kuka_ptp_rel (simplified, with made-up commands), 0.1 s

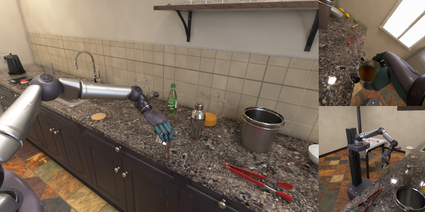R joints -34 74 -67 67 11 65 95, 644 -132 151, 3 -27 -96, -19 -95 26, 69, tips 15 6 124, 21 91 125, 4 90 125, -13 84 122, -27 86 110. Torso joints 806. Camera 61 -505 638, 74 51 -44, 57 -82 1

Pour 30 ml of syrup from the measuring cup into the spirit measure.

PTP_REL {A1 0.10, A2 -0.02, A3 0.07, A4 -0.24, A5 -0.02, A6 0.28, A7 -0.12}
GRIP(54.4)
